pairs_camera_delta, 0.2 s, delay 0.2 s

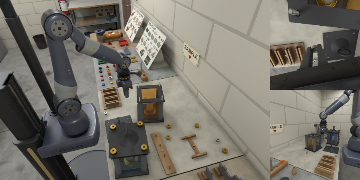R -51 26 1018, 6 77 63, 41 56 -72, 15. Base. Camera 1652, -5 -78 -63

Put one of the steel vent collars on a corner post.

position x=+46 y=-27 z=-91 rotation rx=+0.2 ry=+6.3 rz=+5.4 grip=-15 | base forward=+0 left=+0 turn_left=+0.0
